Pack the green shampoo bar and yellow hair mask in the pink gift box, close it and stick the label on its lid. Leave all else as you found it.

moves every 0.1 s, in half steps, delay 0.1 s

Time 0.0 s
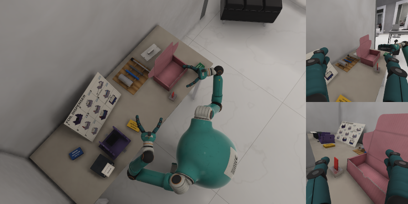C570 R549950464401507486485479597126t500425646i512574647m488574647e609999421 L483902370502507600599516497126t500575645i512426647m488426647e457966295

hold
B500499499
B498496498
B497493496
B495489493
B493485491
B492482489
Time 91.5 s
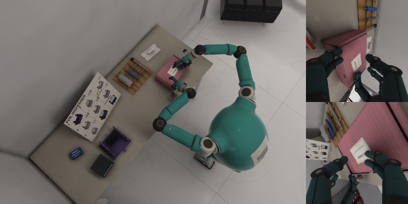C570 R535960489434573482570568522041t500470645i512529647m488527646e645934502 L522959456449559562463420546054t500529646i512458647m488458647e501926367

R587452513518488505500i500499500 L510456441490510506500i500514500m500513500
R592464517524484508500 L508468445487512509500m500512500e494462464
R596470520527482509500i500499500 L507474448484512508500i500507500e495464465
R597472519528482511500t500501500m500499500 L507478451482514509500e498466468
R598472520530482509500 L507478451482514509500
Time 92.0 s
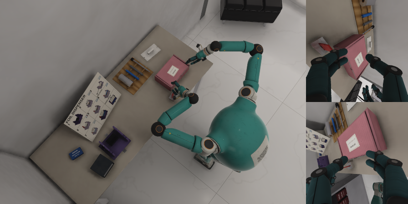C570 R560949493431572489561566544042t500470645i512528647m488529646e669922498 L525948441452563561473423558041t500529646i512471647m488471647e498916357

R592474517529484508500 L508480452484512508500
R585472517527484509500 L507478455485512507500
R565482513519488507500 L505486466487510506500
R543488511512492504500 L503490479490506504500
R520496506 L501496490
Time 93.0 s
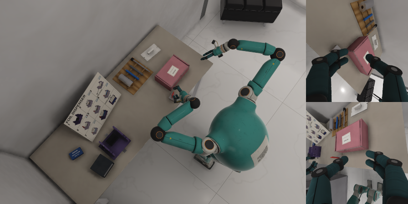C570 R583942498427568496549556567040t500471645i512528647m488528646e697903479 L527943429454568557486431571040t500529646i512472647m488472647e498909348

hold
hold
hold
hold
hold
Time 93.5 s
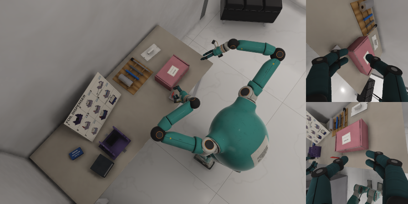C570 R583942498427568496549556567040t500471645i512528647m488528646e697904479 L527943429454568557486431571040t500529646i512472647m488472647e498909348

done
